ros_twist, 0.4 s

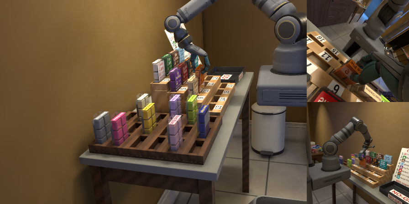R 406 17 944, 6 -6 -100, -100 6 -6, 19, tips 13 25 104, 18 56 105, 3 56 105. Base. Camera 128 1277 1259, 35 -88 -32, -94 -33 -10

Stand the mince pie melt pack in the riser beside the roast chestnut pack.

twist: {linear: {x: 0.021, y: -0.016, z: -0.042}, angular: {x: 0.14, y: 0.20, z: 0.00}}
gripper: {position: 0.004}
thumb: {thumb_x: 0.000, thumb_y: 0.000, thumb_z: 0.000}
index: {index_x: -0.001, index_y: -0.003, index_z: -0.001}
middle: {middle_x: 0.000, middle_y: 0.000, middle_z: 0.000}
cmd_vel: {linear: {x: 0.000, y: 0.000}, angular: {z: 0.000}}
